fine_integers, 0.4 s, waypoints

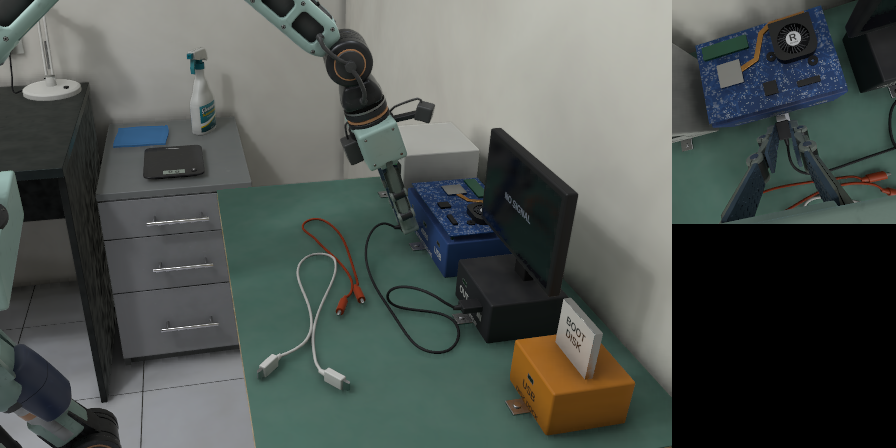R 679 -1 60, 35 -3 -94, -9 -100 -1, 20. Base. Camera 272 -929 587, 26 84 -47, 96 -30 1
67857,-68,6036,30777,-1405,5645,1960,0,0,0

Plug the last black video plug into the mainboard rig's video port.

68951,-141,6081,30789,-1415,5720,1081,-1,-34,-1
